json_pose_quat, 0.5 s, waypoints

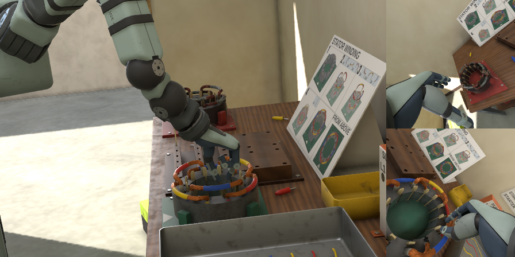R 371 -494 116, 0 2 -100, 99 -11 -1, 4, tips 12 27 105, 13 50 105, 5 36 61, -8 34 54. L 424 233 298, 1 0 -100, -100 0 -1, 81, tips 13 10 103, 18 -89 104, 3 -89 105, -11 -90 102. Base. Camera -48 -1507 574, 32 89 -31, 92 -37 -10
{"right": {"position": [0.371, -0.494, 0.116], "rotation": [0.010, -0.744, -0.668, -0.007], "gripper": 0.004, "thumb": [0.012, 0.027, 0.105], "index": [0.013, 0.050, 0.105], "middle": [0.005, 0.036, 0.061], "ring": [-0.008, 0.034, 0.054]}, "left": {"position": [0.424, 0.233, 0.298], "rotation": [0.004, -0.707, 0.707, -0.002], "gripper": 0.081, "thumb": [0.013, 0.010, 0.103], "index": [0.018, -0.089, 0.104], "middle": [0.003, -0.089, 0.105], "ring": [-0.011, -0.090, 0.102]}, "base": [0.000, 0.000, 0.000]}

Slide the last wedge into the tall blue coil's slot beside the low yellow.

{"right": {"position": [0.386, -0.376, 0.152], "rotation": [0.011, -0.608, -0.794, -0.005], "gripper": 0.008, "thumb": [0.012, 0.025, 0.105], "index": [0.012, 0.053, 0.105], "middle": [0.005, 0.037, 0.062], "ring": [-0.008, 0.034, 0.055]}, "left": {"position": [0.424, 0.234, 0.298], "rotation": [0.000, -0.707, 0.707, 0.000]}, "base": [0.000, 0.001, 0.001]}
